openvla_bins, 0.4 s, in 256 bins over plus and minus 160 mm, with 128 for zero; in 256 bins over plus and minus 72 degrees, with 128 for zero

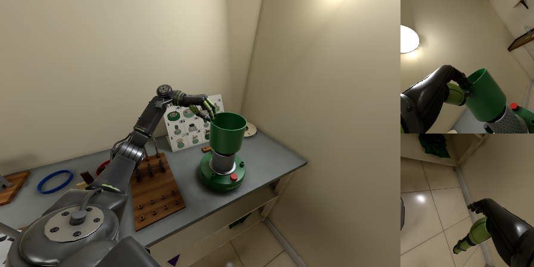R 383 818 448, 11 91 40, 49 -40 77, 96, tips 15 -12 123, 21 106 124, 4 106 125, -13 107 122, -28 104 102. L 42 -62 550, 64 73 23, -69 41 60, 1, tips 14 -40 123, 22 -56 125, 5 -55 125, -10 -43 56, -22 -42 51. Base. Head 34 35. Camera 1438, 0 -82 -57

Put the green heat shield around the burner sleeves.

128 128 128 128 128 128 255 128 128 128 128 128 128 128 128 128 128 128 128 128 128 128 127 145 139 127 129 127 0 128 128 128 128 128 128 128 128 128 128 128 128 128 128 128 128 128 128 128 128
